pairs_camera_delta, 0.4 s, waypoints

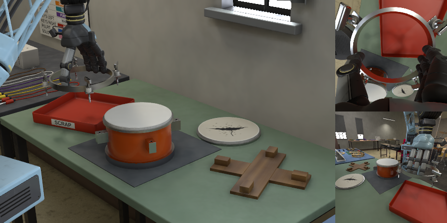R -286 -121 1844, 3 92 38, 45 -36 82, 149, tips 0 -86 176, 30 90 176, 0 86 178, -30 89 176. Camera 1555, -3 -93 -37

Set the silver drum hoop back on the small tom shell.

position x=+40 y=+0 z=-52 rotation rx=-0.4 ry=-0.5 rz=-0.1 grip=+3 thumb thumb_x=+0 thumb_y=-24 thumb_z=-11 index index_x=+0 index_y=+18 index_z=-8 middle middle_x=+0 middle_y=+0 middle_z=+0 ring ring_x=+0 ring_y=+18 ring_z=-8
